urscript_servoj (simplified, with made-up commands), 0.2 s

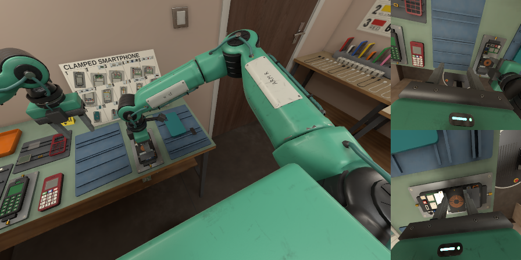R joints 101 15 -114 98 -82 67 -11, 549 -6 37, 0 0 -100, -100 0 0, 41. L joints 95 40 -84 103 -85 97 -116, 574 169 193, 0 0 -100, 0 -100 0, 58. Torso joints 583. Base. Camera 126 -34 552, 60 -29 -75, -44 -90 0
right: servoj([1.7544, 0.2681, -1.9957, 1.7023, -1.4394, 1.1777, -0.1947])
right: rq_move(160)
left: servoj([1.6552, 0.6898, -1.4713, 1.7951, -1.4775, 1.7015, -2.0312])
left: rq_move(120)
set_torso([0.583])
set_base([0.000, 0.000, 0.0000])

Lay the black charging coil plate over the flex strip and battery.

right: servoj([1.7518, 0.2645, -1.9969, 1.7019, -1.4422, 1.1751, -0.1906])
right: rq_move(174)
set_base([0.000, 0.000, 0.0002])
